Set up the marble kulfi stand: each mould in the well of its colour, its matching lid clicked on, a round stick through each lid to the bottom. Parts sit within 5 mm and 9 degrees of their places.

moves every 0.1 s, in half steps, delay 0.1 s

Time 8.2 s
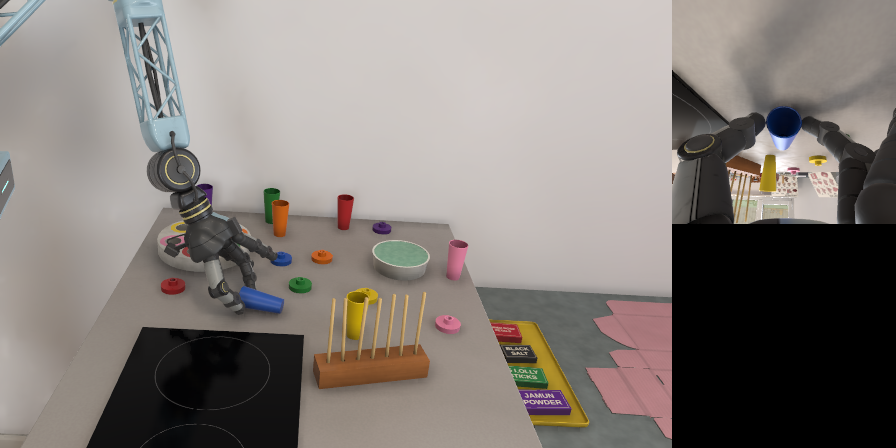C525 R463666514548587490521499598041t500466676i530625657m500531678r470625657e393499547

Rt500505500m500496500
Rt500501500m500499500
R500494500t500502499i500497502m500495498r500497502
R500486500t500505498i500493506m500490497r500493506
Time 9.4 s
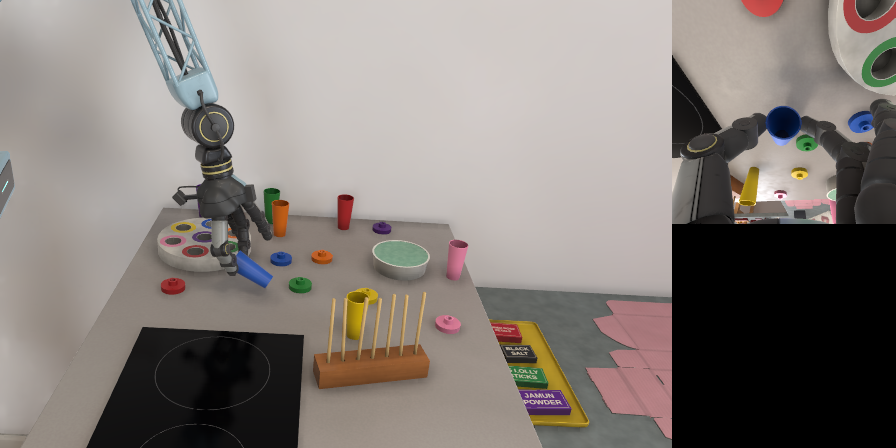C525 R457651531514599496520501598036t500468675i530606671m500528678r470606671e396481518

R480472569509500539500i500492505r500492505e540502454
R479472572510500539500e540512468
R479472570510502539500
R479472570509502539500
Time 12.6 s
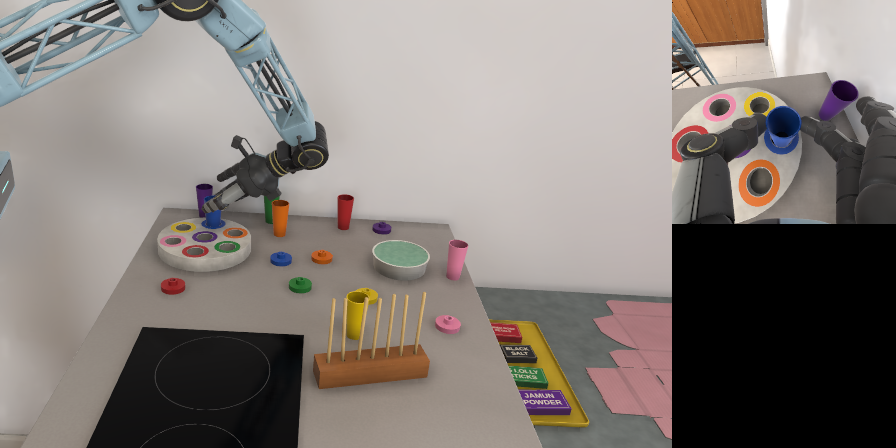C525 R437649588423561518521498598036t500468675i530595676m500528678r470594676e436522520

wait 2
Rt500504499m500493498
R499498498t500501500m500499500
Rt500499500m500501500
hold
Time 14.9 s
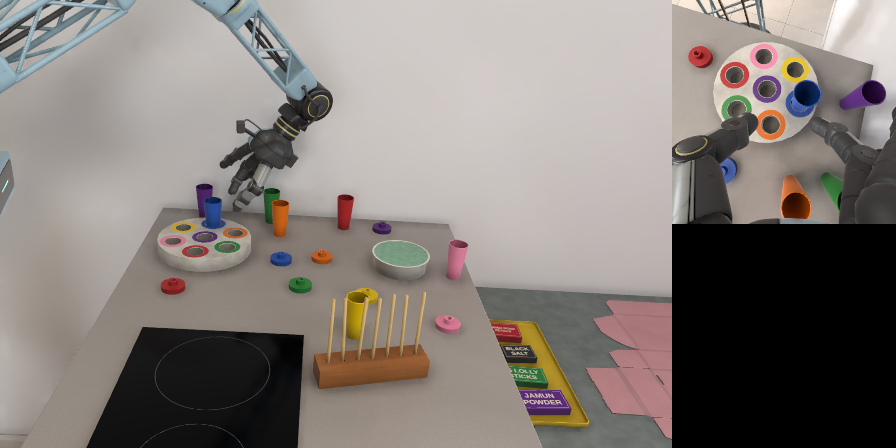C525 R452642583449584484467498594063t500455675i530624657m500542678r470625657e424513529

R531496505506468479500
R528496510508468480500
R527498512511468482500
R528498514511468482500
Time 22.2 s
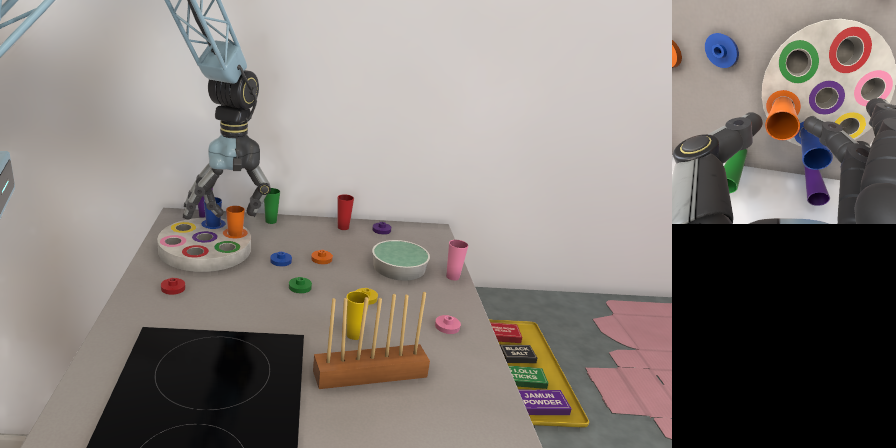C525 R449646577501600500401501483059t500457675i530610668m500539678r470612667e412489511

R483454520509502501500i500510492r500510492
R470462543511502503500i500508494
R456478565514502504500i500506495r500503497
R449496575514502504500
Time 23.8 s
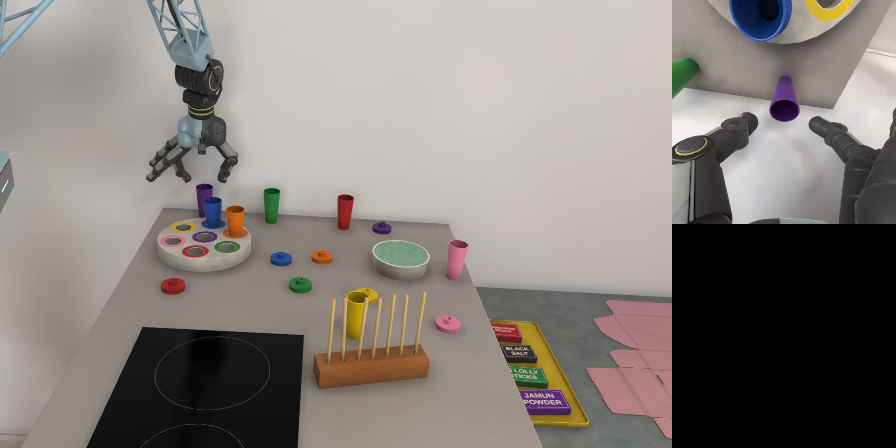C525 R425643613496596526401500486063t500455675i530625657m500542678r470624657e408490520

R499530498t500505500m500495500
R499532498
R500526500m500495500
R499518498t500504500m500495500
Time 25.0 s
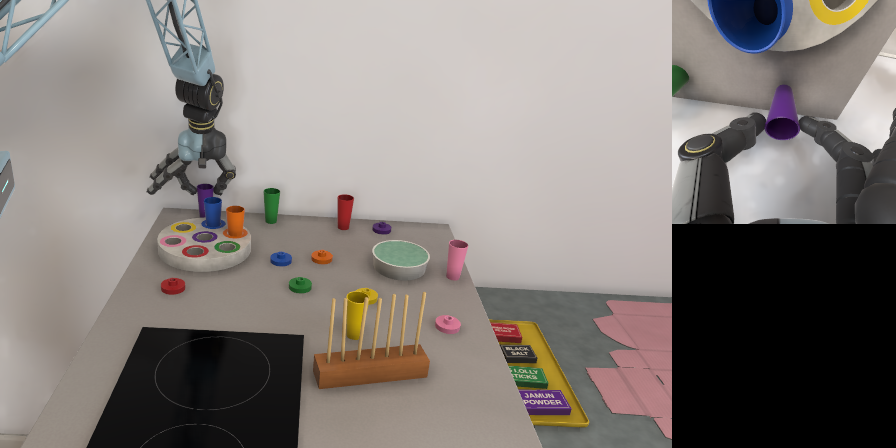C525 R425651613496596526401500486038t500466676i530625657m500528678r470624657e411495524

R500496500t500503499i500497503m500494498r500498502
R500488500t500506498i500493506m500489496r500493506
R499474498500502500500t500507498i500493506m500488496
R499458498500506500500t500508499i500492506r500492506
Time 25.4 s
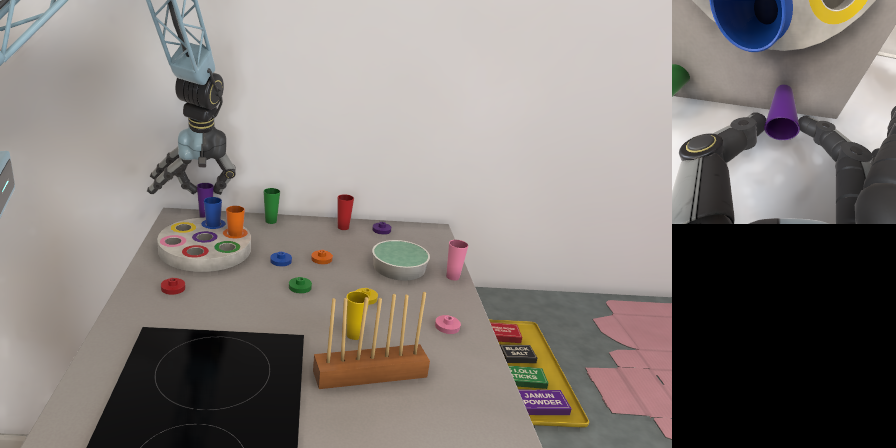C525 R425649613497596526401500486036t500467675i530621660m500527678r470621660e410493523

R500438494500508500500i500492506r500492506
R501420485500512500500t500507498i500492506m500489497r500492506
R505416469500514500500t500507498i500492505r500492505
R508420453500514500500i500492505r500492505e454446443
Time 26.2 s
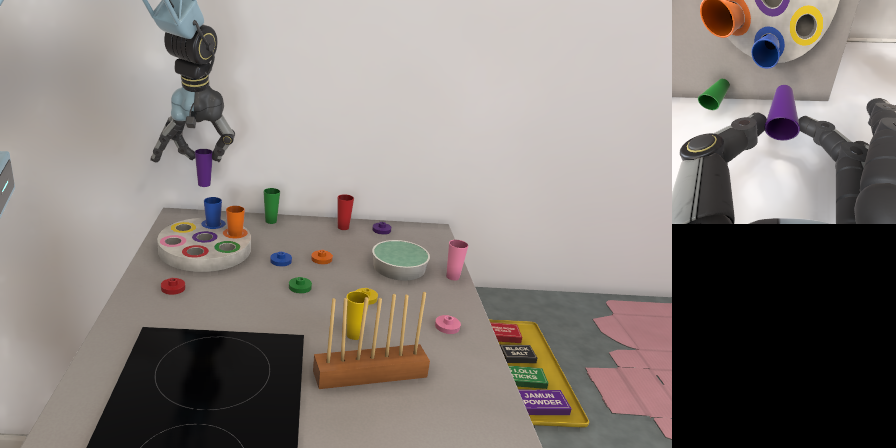C525 R428621596502596526400501504036t500467676i530602673m500527678r470602673e393473501

R517492410500512500500e477474449
R515508411500514500500
R515536422498514501500
R511560437498514501500
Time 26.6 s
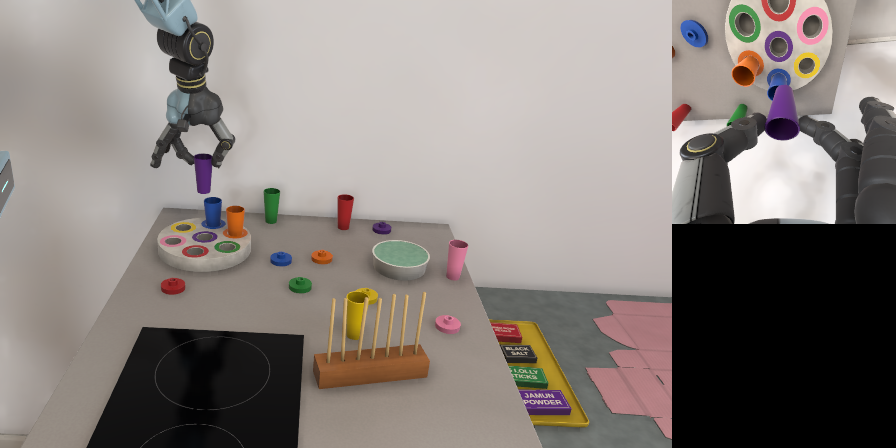C525 R431621577505596527401501514036t500467676i530598676m500527678r470598676e390469492

R507574462498512501500
R502572480500510500500
R499556492500508500500
R499538498499506498500
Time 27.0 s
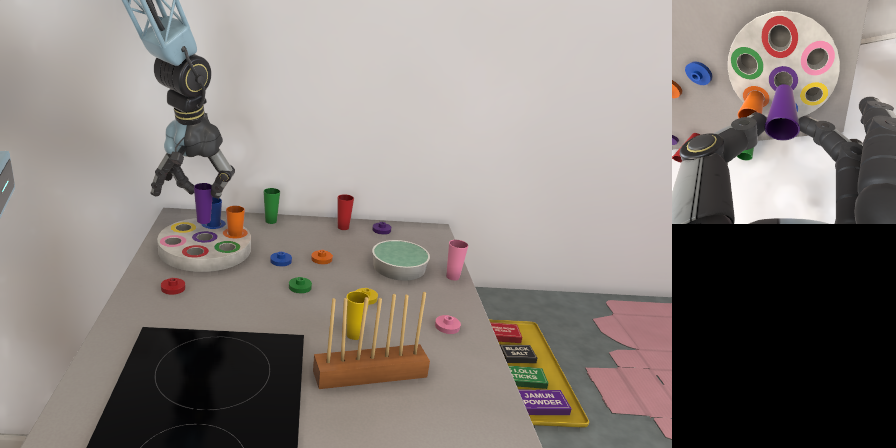C525 R432637569506596526403500523036t500467676i530598676m500527678r470598676e397474497

R500520500
hold
hold
hold
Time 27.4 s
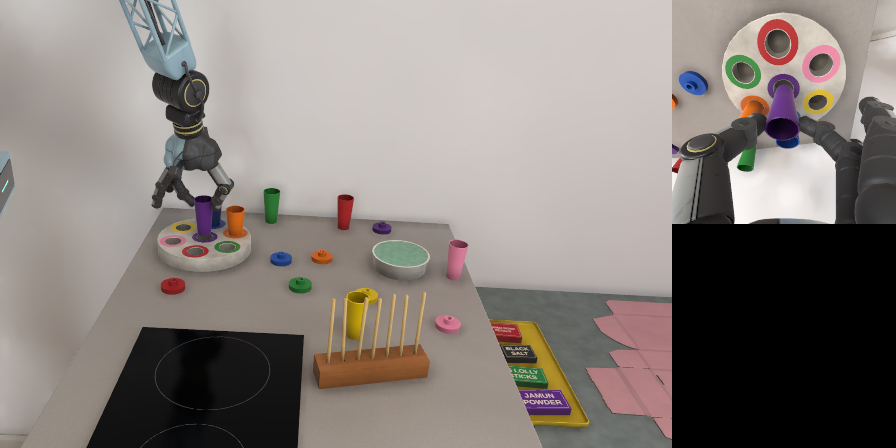C525 R433640569508596526403501525036t500467676i530598676m500527678r470598676e398475500

hold
R500506500
R500514500497500499500
R500520500
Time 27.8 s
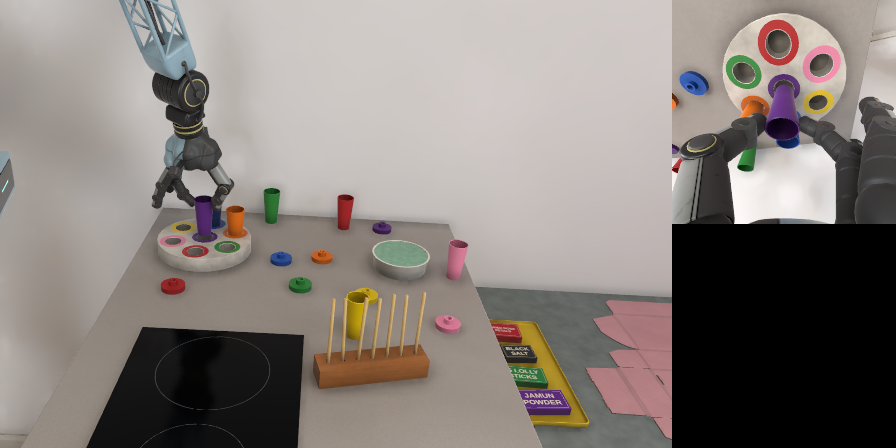C525 R433641569508596525403501525036t500467676i530598676m500527678r470598676e398476501

R500522500
R499524498
R500524500
R500520500
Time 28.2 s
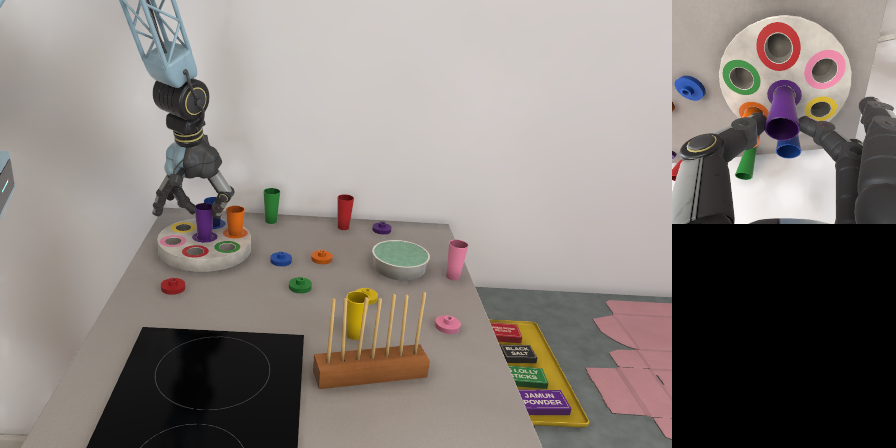C525 R433647569508597524403502525036t500467676i530598676m500527678r470598676e401478505

R500514500
hold
hold
hold
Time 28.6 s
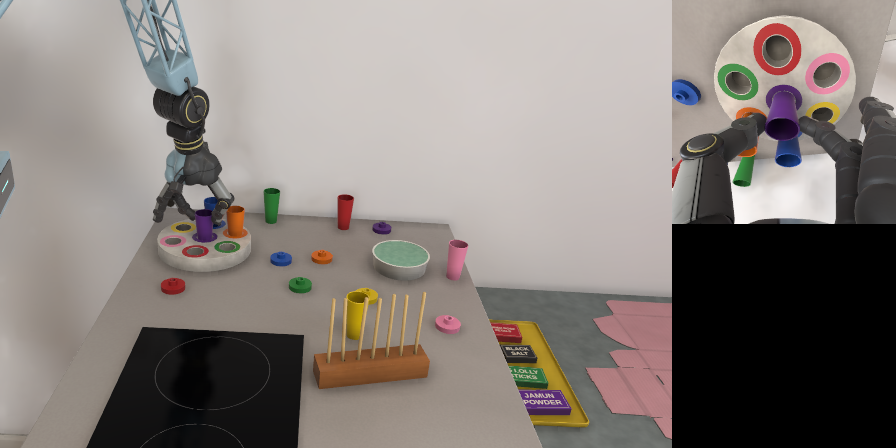C525 R433649569508597524403502525036t500467676i530598676m500527678r470598676e402479506

Rt500505499i500501499m500492498
R500498500t500502500i500500499m500497500
Rt500499500i500500501m500501500
Ri500500501
Rt500499500i500499501
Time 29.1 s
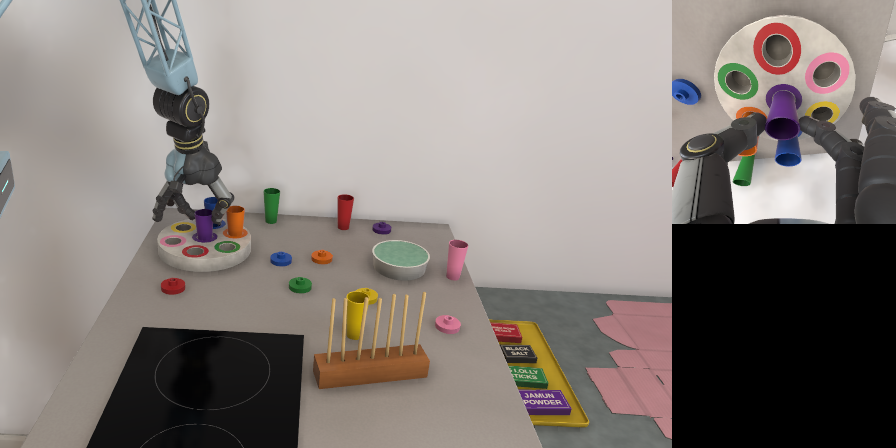C525 R433649569508597524403502525039t500466676i530600675m500528678r470598676e401479506

Rt500499500m500501500
R499498498t500497500i500498500m500503500
R499492498t500492500i500511494m500509500r500509495
R500482500t500490500i500521487m500512500r500515491
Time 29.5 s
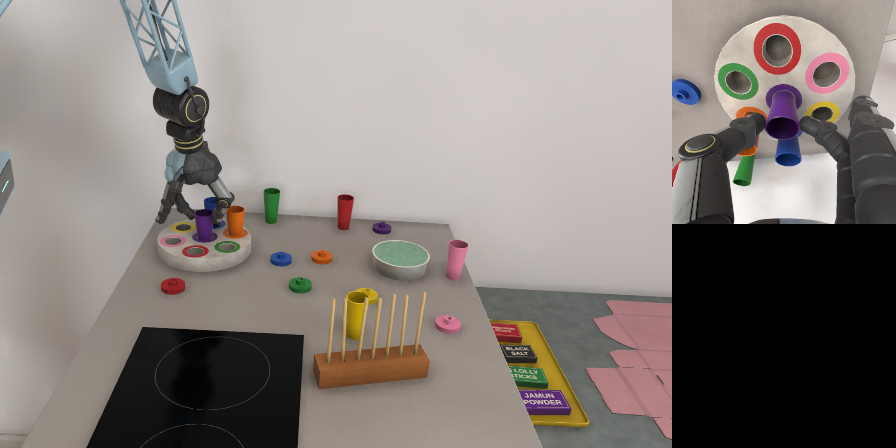C525 R433648569508597524403502525045t500463676i530592679m500531678r470599675e401479506

R501470502t500491500i500529481m500511500r500519487
R508458510500496500500t500495500i500521485r500517487
R520450523500490500500i500513490r500513490
R538458546501486502500r500508493
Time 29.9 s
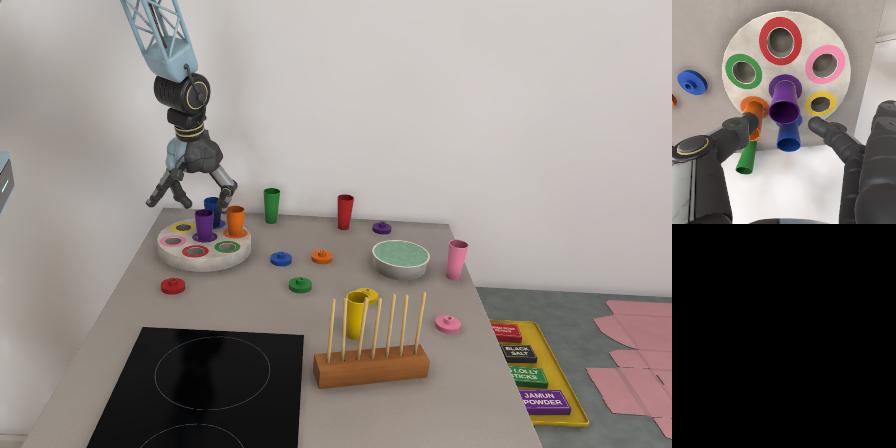C525 R434640572508597525402502521063t500456676i530616665m500542678r470620661e399476500

R553470567501484502500r500504497e535522497
R561486577501482502500i500506495r500502498e544534513
R559496580503482501500i500506495e553544521
R561502577503482501500
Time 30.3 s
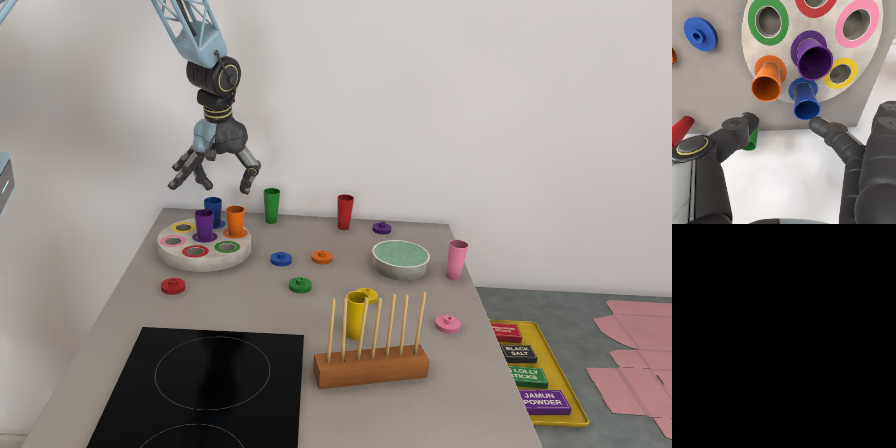C525 R447635588503597526400501508063t500456676i530617664m500542678r470623658e408483502

R563504578502482499500i500505496r500503497
R563508578500482500500i500505496
R559512578500482500500i500505496
R552518569502484499500i500505495
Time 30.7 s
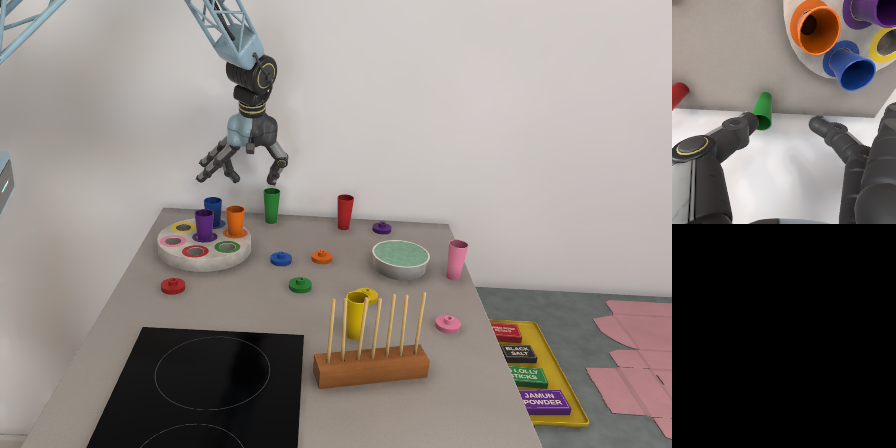C525 R460637605498597525400500494063t500456676i530621660m500542678r470623659e421496509

R543524555502486499500
R526526534502490499500r500503497
R512524517502494499500i500505496
R504512505
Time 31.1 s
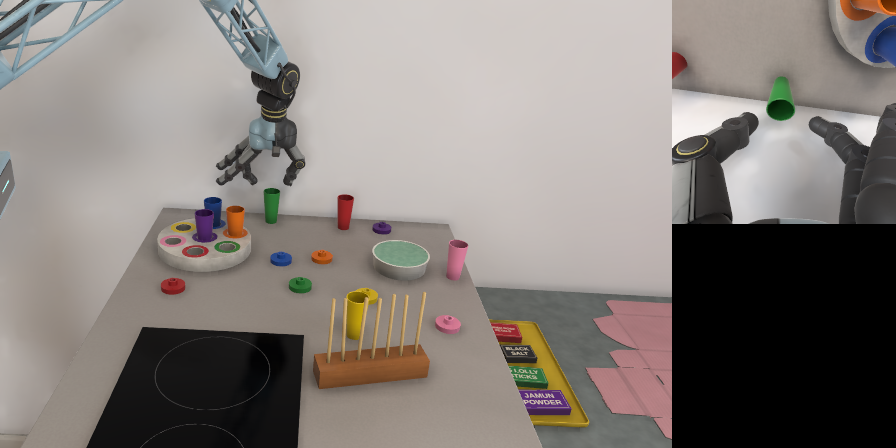C525 R467642613496597526401499486063t500456676i530620661m500542678r470623659e428506513

hold
R499500498
hold
R500502500t500502500i500501499m500498500r500502498
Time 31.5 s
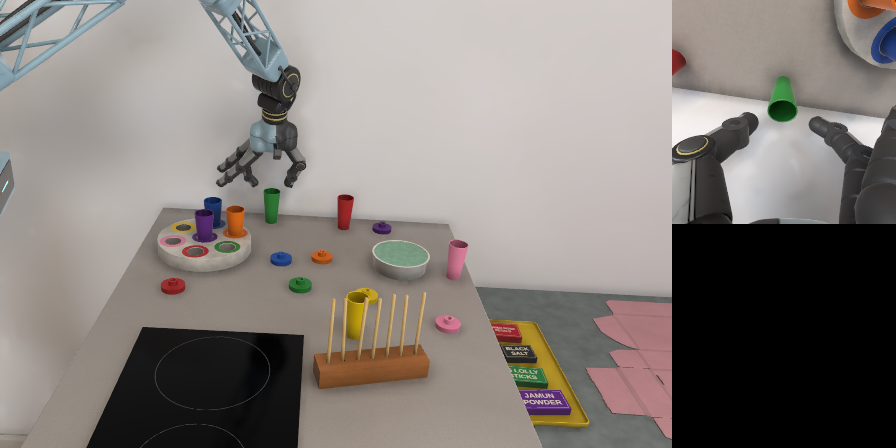C525 R467643613496596526401500486063t500456676i530623658m500542678r470623659e428506513

R502514499t500505500m500495500
R502528499
R502532499t500505500i500502498m500495500
R502526499t500505500m500495500
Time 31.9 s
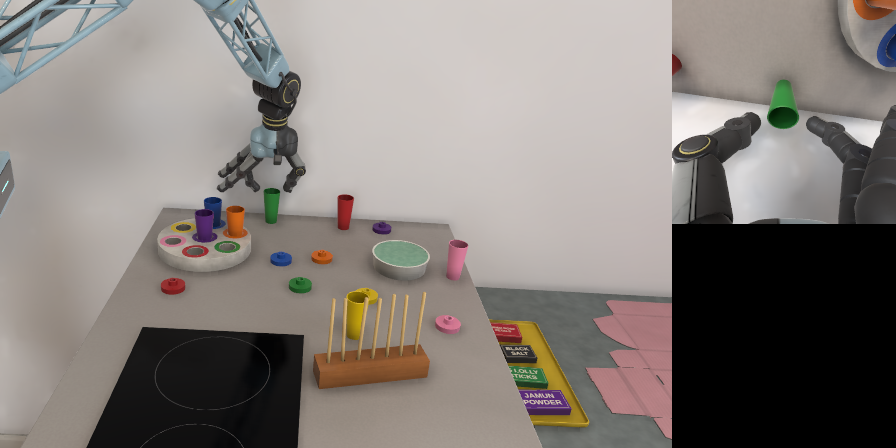C525 R467648613496596526401500486055t500460676i530622659m500538678r470622660e430509515

R500518500t500505500m500495500
R500514500t500505500m500495500
R500508500t500505500m500495500
Rt500505500m500495500
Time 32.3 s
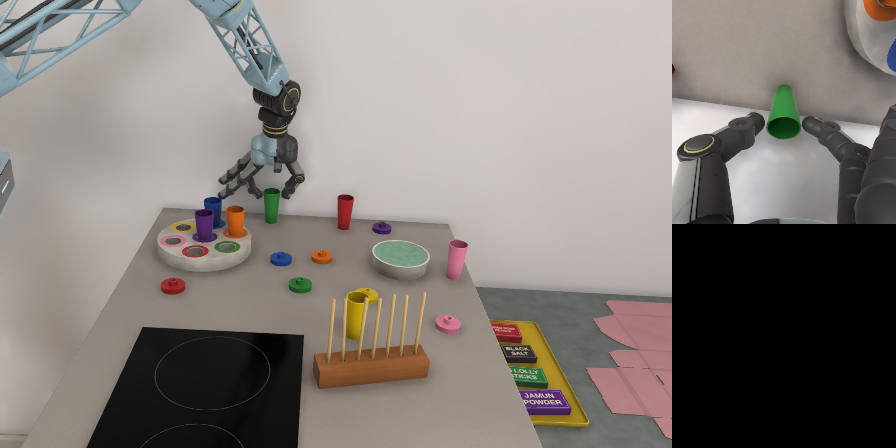C525 R467651613496596526401500486044t500465676i530622659m500532678r470622660e431511515

Rt500505500m500495500
Rt500505500m500495500
Rt500501500m500498500
R500492500t500503499i500501499m500494498r500501499
R499484498t500506498i500497502m500489497r500497502
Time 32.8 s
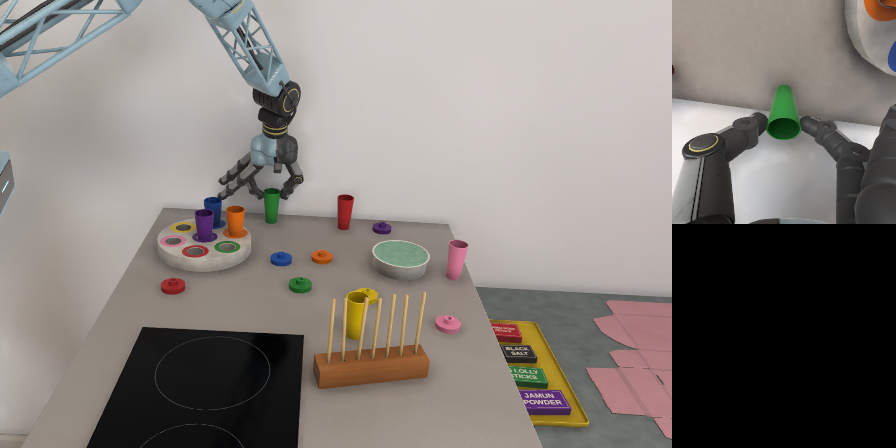C525 R467651613496596526401500486038t500468676i530622659m500529679r470622660e430511515

R499466496t500508497i500493506m500488496r500493505
R498450492t500509498i500492506m500488497r500492506
R493428479t500508498i500494505r500495504
R488416462i500495504r500498501e466438459
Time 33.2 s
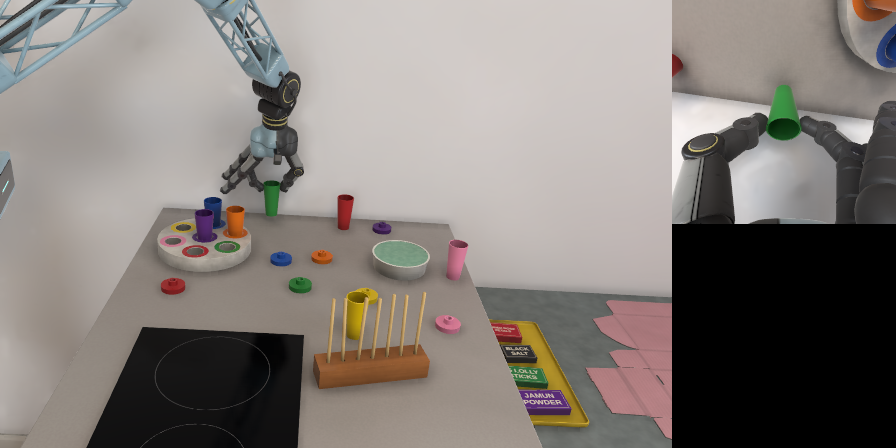C525 R467642612496596526401500486036t500469676i530613667m500528678r470610669e427504511

R481420441i500494504m500487496
R474434426i500496503
R470452415
R468464407i500502498r500504497
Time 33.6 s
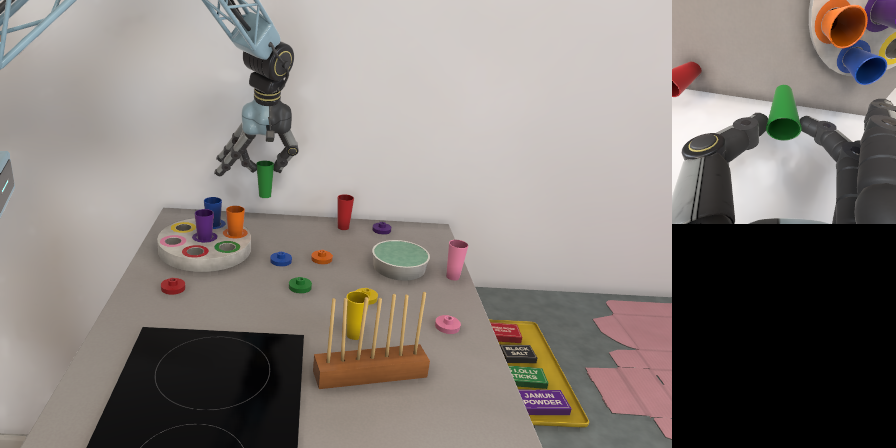C525 R462626599497596526401501486036t500469676i530605672m500528678r470604673e418489497

R467472404
R466476402
R466486402
R466500402499500503500
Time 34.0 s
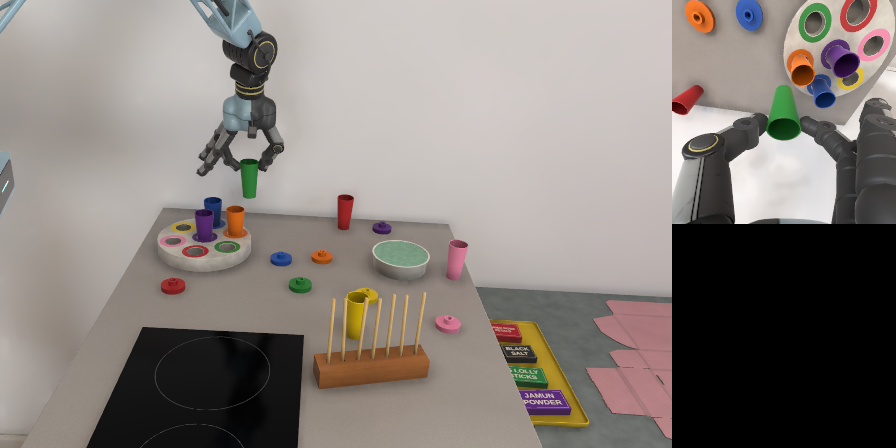C525 R455620577497596526401501486036t500469676i530602674m500528678r470602674e409479482

R470530413
R475560430e506504479
R486576458e526518502
R494574481
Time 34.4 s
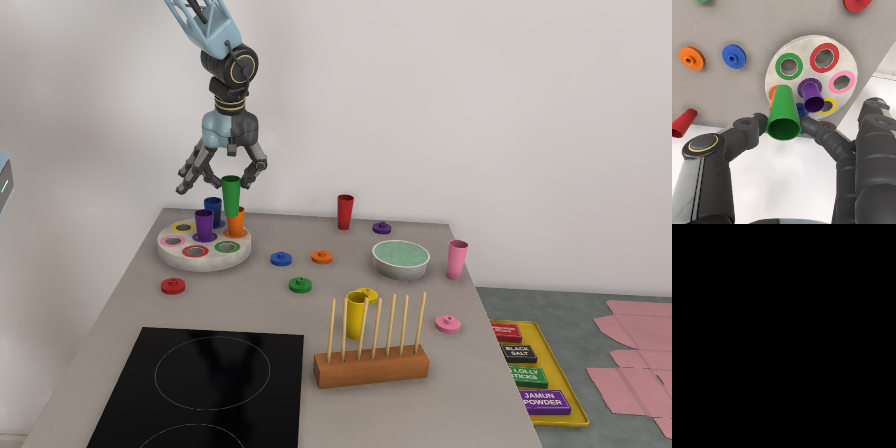C525 R449629560496596526401500486036t500469676i530602674m500528678r470602674e409479477

R498558492
R499538496
R497516499
R498504501
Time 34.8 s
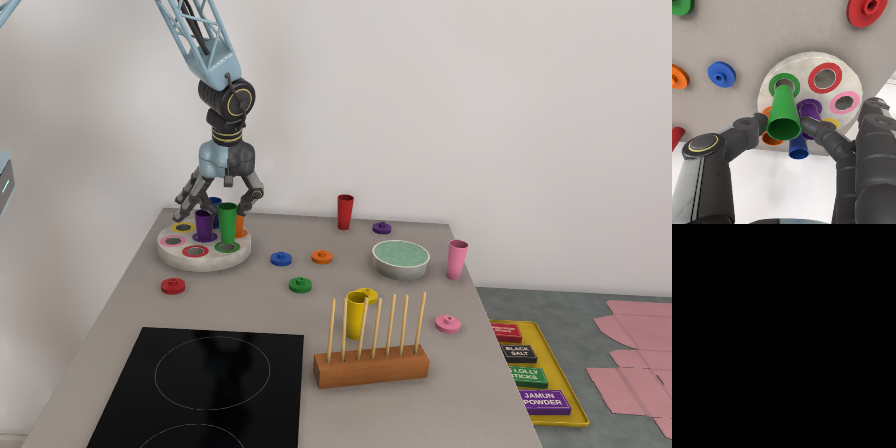C525 R448640559496596526401500486036t500469676i530602674m500528678r470602674e415483479

hold
hold
R500506500
R500514500498500501500
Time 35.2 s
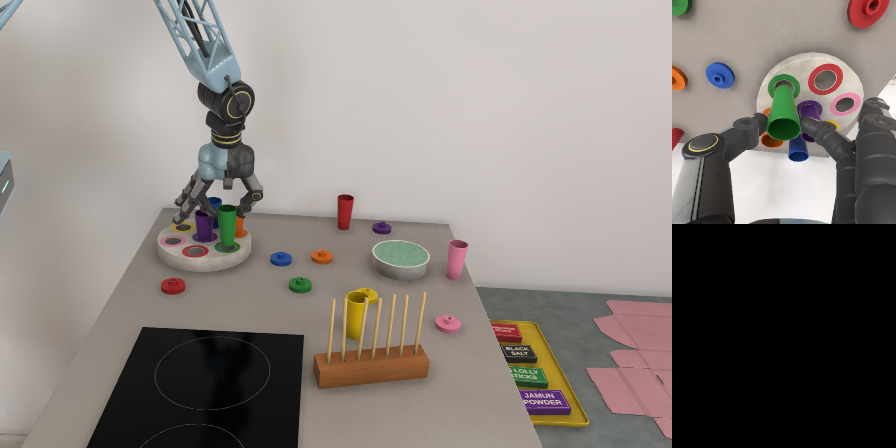C525 R448641559496597526401500486036t500469676i530602674m500528678r470602674e415483479

R502522499
R500524500
R500524500
R500522500
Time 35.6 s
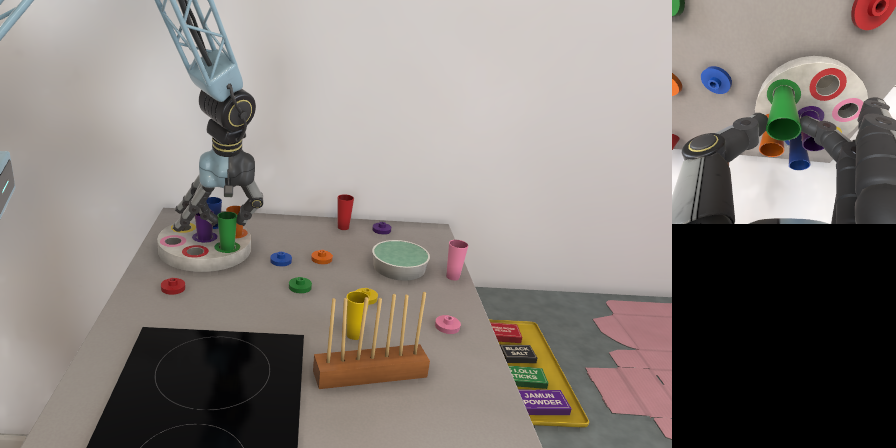C525 R448646559496597525401499486036t500469676i530602674m500528678r470602674e418486482

R500520500
R500514500
hold
hold
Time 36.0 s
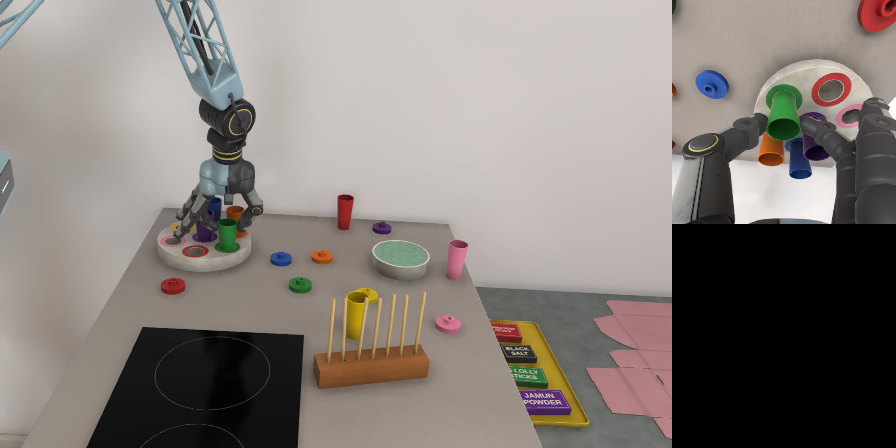C525 R448649559496597525401499486035t500469676i530602674m500528678r470602674e420488483

Rt500506499i500505497m500491498r500505497
Rt500502499i500502499m500497499r500502499
R500498500t500499500i500501500m500501500r500501500
hold
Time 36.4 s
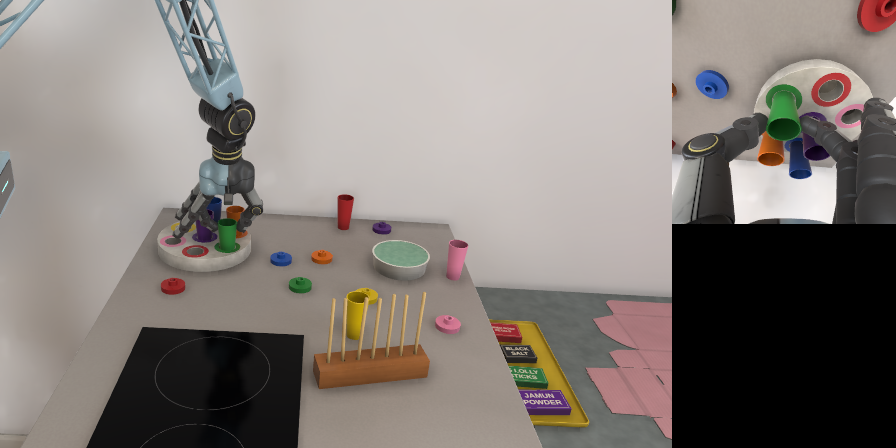C525 R448649559496597525401499486038t500468676i530603673m500529678r470603673e420488483

R500500500t500499500r500499501
Rt500499500i500499501m500501500r500498501
R500498500t500497500i500503498m500503500r500503498
R500492500t500492500i500510494m500508500r500509494
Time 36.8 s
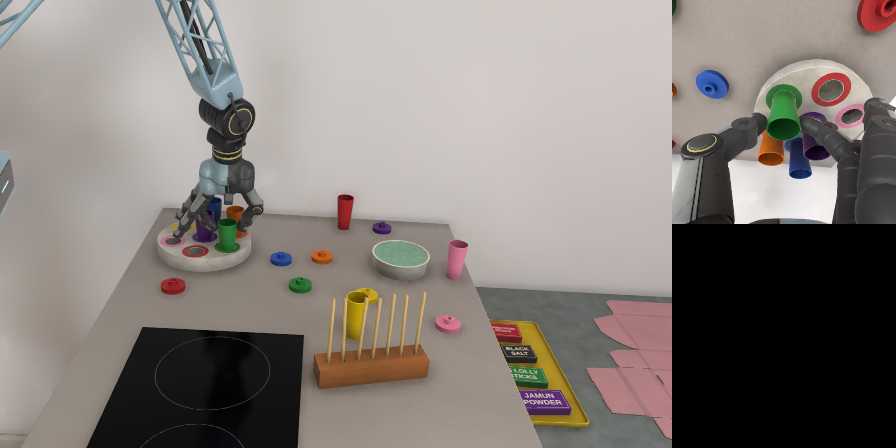C525 R448649559496597525401499486041t500467676i530603674m500531678r470600675e420488483

R500482500t500490500i500513491m500510500r500513492
R501470502t500490500i500518487m500510500r500518488
R511458509r500511492
R527450519498500501500i500507495
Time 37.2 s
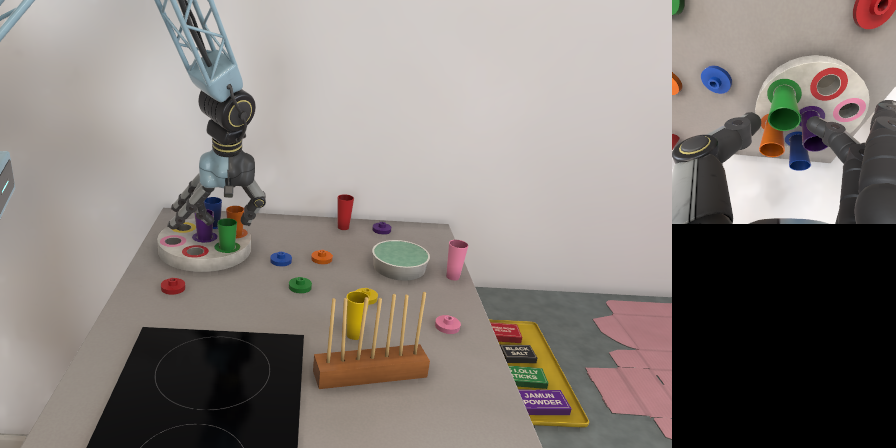C525 R449642560496597525401499486061t500457676i530618663m500541678r470615665e417485481

R551458540496500501500i500505495r500505496
R569474557496500499500i500505495
R580492566496500499500r500505496e530534547
R582502566r500505495e536542552
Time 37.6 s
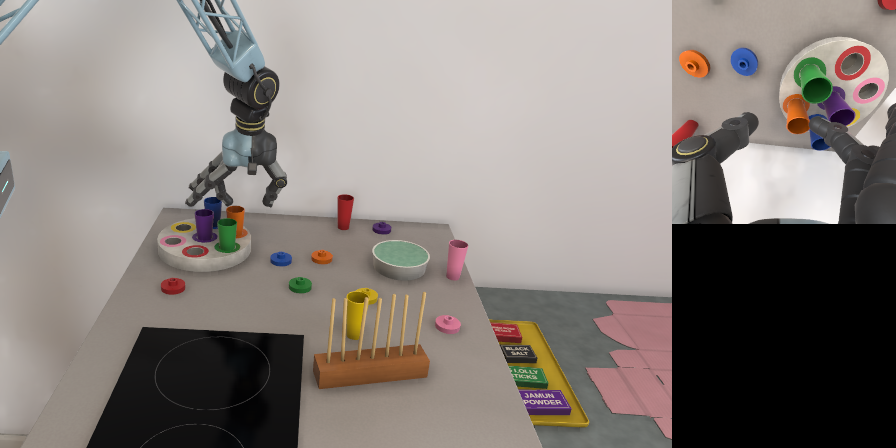C525 R463636571495597522401499486063t500456676i530623658m500542678r470620662e420488486

R582506566497500499500r500505495e539548550
R582508566497500497500e539552550
R582508566497500497500
R580508566497500497500r500505496
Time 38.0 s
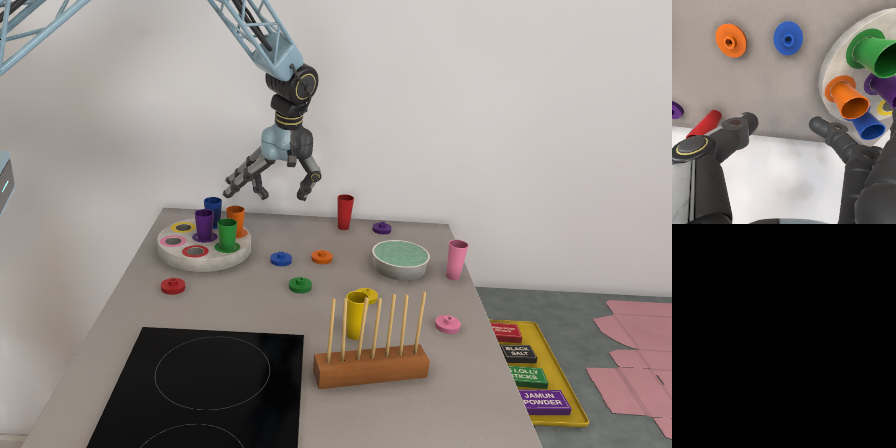C525 R481637585495598520401498485064t500455676i530624657m500542678r470619662e429501497

R580508566497500497500
R580508566497500497500
R582508566496500495500r500504496
R580510565496502495500
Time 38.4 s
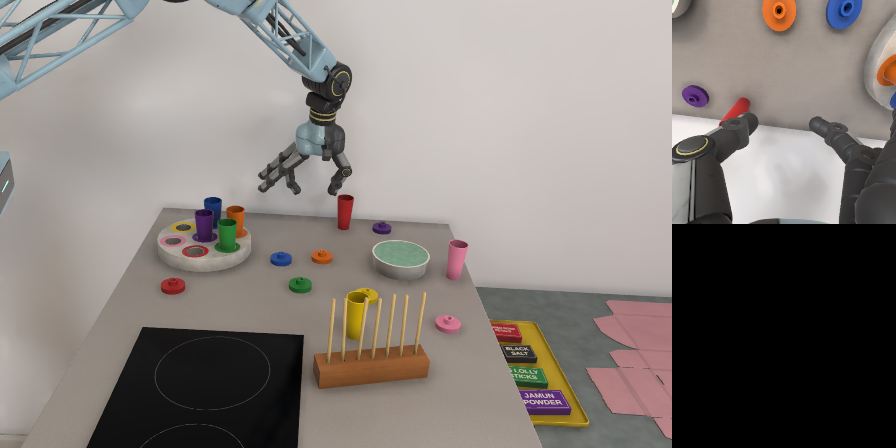C525 R499639599496599516401499485064t500455676i530624657m500542678r470623659e437516510

R572512561
R561512552499500496500r500504496
R545512534
R528510520499500498500
